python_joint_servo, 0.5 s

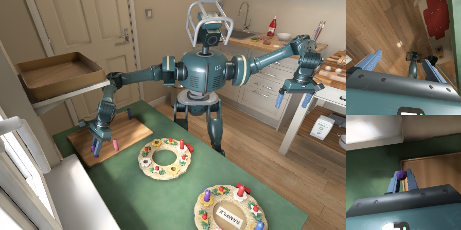R joints 82 73 -79 86 -117 77 -123, 527 -545 77, 34 -34 -88, -68 -73 1, 19. L joints -21 126 34 100 124 -91 28, 408 349 236, 0 0 -100, 0 -100 0, 110. Torso joints 262. Base. Camera 1138 -190 705, -82 0 -58, 0 100 -1
right.servo_j([1.425, 1.274, -1.376, 1.495, -2.041, 1.351, -2.139])
right.gripper.move(0.019)
left.servo_j([-0.372, 2.196, 0.589, 1.752, 2.162, -1.587, 0.486])
left.gripper.move(0.110)
torso.move(0.262)
base.move(0.000, 0.000, 0.000)

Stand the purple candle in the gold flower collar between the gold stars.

right.servo_j([1.484, 1.216, -1.431, 1.828, -2.074, 1.538, -1.790])
right.gripper.move(0.011)
left.servo_j([-0.371, 2.196, 0.589, 1.751, 2.162, -1.589, 0.485])
